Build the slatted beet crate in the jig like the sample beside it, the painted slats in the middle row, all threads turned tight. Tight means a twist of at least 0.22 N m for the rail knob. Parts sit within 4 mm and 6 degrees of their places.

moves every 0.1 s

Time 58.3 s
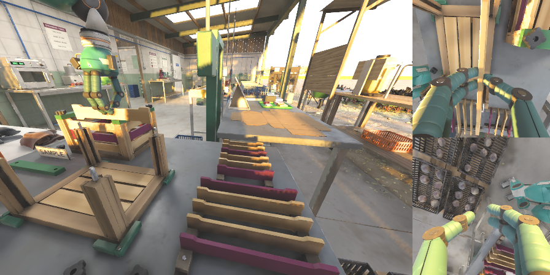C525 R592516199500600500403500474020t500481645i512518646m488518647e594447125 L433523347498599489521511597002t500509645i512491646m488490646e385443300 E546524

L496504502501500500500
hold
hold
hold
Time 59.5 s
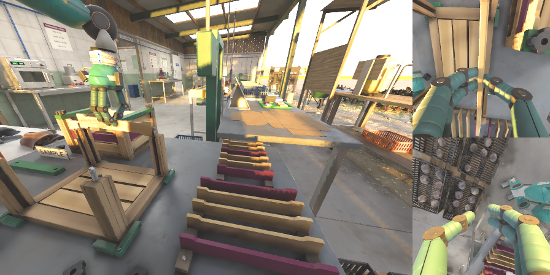C525 R592516199500600500403500474020t500481645i512518646m488518647e594447125 L433531348492599491521511597002t500509645i512491646m488491646e389443305 E546524

L504507500500501500500
L502506500500501499500
L501504499500499499500
L500502497500497499500
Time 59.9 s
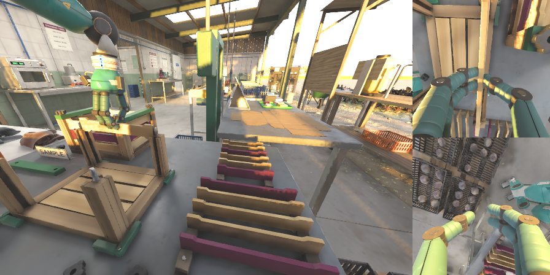C525 R592516199500600500403500474020t500481645i512518646m488518647e594447125 L434534347493599491520511597002t500509645i512491646m488490646e389443306 E546524

L498508498500498497500
L497517501499501495500
L498527501
L499533501
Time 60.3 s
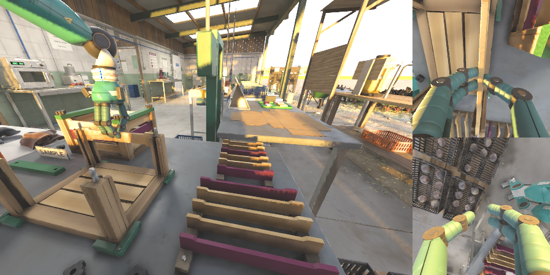C525 R592517199500600500403500474020t500481645i512518646m488518647e594447125 L433543347497599490521511597001t500509645i512491646m488491646e390444307 E546524

L500536500
L500537500
L500536500
L500534500t500478488i500518491m500518491
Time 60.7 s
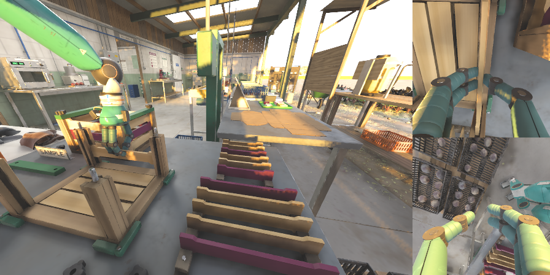C525 R592516199500600500403500474020t500481645i512518646m488518647e593447125 L433559347497599490521511597002t500509645i512491646m488490646e396447314 E546524

L500526501t500492497i500507498m500506498
L500518500t500501500i500499500m500499500
L500509500t500502500i500498500m500498500
Lt500503499i500497499m500497499
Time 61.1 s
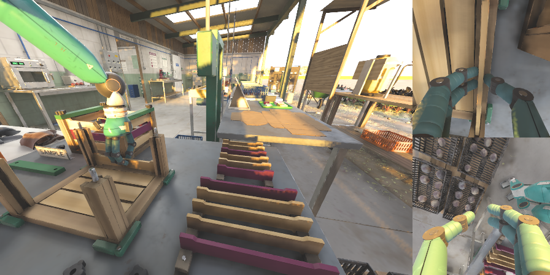C525 R592516199500600500403500474020t500481645i512518646m488518647e593447125 L433565347497599490521510597006t500512645i512488646m488488646e399451319 E546524

Lt500504500i500496500m500496500
Lt500505500i500495500m500495500
hold
Lt500503500
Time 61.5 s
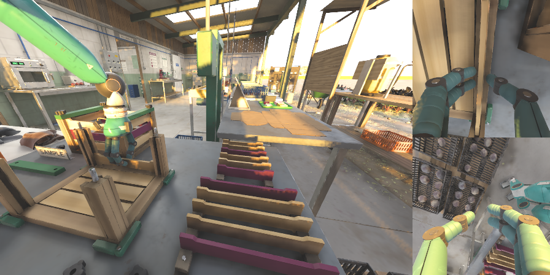C525 R592516199500600500403500474020t500481645i512518646m488518647e593447125 L433565347497599490521510597017t500517645i512484646m488483646e399451319 E546524

hold
hold
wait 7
L500485500
L500468499
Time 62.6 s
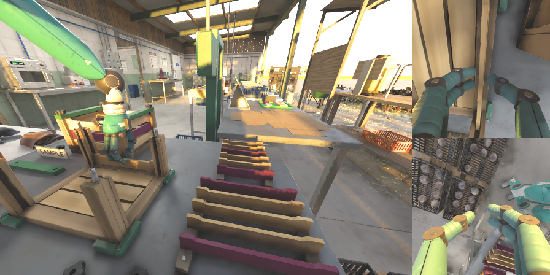C525 R592516199500600500403500474020t500481645i512518646m488518647e593447125 L433563347497599490521510597018t500518645i512483646m488483646e398450317 E546524

L501456499
L503450498e481489477
L509448495e482493478
L517451491t500501500i500499500m500499500
